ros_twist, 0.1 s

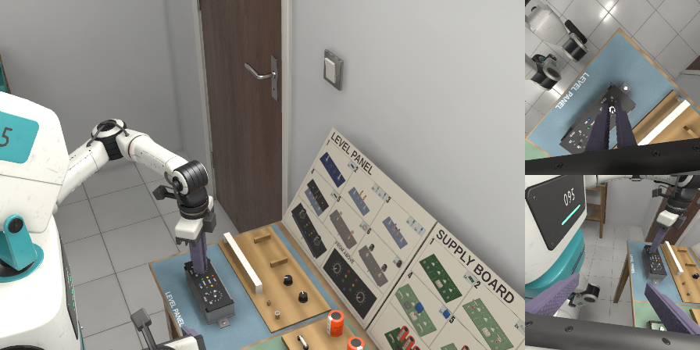R 264 -127 179, -4 79 -61, 100 5 0, 128. L 426 165 62, 0 0 -100, 56 83 0, 11. Camera 242 -866 1056, 26 77 -58, 94 -33 -2

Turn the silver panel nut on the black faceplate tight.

right_twist: {linear: {x: 0.000, y: 0.000, z: 0.000}, angular: {x: 0.00, y: 0.00, z: 0.00}}
right_gripper: {position: 0.128}
left_twist: {linear: {x: 0.000, y: 0.000, z: 0.000}, angular: {x: 0.00, y: 0.00, z: 0.00}}
left_gripper: {position: 0.026}
